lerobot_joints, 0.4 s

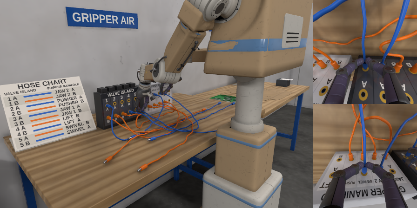R joints 47 -8 -23 52 -36 -75 -29, 551 -75 135, 33 10 -94, 0 99 10, 3, tips 0 -10 146, 0 9 147. L joints 37 -4 -23 54 -17 -67 -49, 547 114 72, 37 -9 -92, 0 100 -10, 2, tips 0 9 147, 0 -9 147. Torso joints 672. Base. Camera -352 835 416, 71 -66 -27, -69 -73 -3
{"right_j1.pos": 46.6, "right_j2.pos": -7.6, "right_j3.pos": -22.7, "right_j4.pos": 52.2, "right_j5.pos": -35.7, "right_j6.pos": -74.6, "right_j7.pos": -29.5, "right_grip.pos": 2, "right_thumb_x.pos": 0.0, "right_thumb_y.pos": -10.4, "right_thumb_z.pos": 145.9, "right_index_x.pos": 0.0, "right_index_y.pos": 8.9, "right_index_z.pos": 146.8, "left_j1.pos": 37.1, "left_j2.pos": -4.5, "left_j3.pos": -22.8, "left_j4.pos": 54.3, "left_j5.pos": -17.2, "left_j6.pos": -66.8, "left_j7.pos": -48.8, "left_grip.pos": 1, "left_thumb_x.pos": 0.0, "left_thumb_y.pos": 8.9, "left_thumb_z.pos": 146.9, "left_index_x.pos": 0.0, "left_index_y.pos": -9.2, "left_index_z.pos": 147.5, "t1.pos": 671.9, "forward.pos": 0.0, "left.pos": 0.0, "turn_left.pos": 0.0}

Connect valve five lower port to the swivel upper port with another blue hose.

{"right_j1.pos": 50.5, "right_j2.pos": -8.4, "right_j3.pos": -23.5, "right_j4.pos": 44.7, "right_j5.pos": -32.9, "right_j6.pos": -70.7, "right_j7.pos": -31.8, "right_grip.pos": 0, "right_thumb_x.pos": 0.0, "right_thumb_y.pos": -4.0, "right_thumb_z.pos": 143.3, "right_index_x.pos": 0.0, "right_index_y.pos": -0.3, "right_index_z.pos": 143.2, "left_j1.pos": 41.0, "left_j2.pos": -5.5, "left_j3.pos": -22.7, "left_j4.pos": 47.1, "left_j5.pos": -16.2, "left_j6.pos": -63.3, "left_j7.pos": -50.0, "left_grip.pos": 0, "left_thumb_x.pos": 0.0, "left_thumb_y.pos": 0.5, "left_thumb_z.pos": 143.3, "left_index_x.pos": 0.0, "left_index_y.pos": 2.2, "left_index_z.pos": 143.0, "t1.pos": 671.9, "forward.pos": 0.1, "left.pos": -0.2, "turn_left.pos": 0.0}
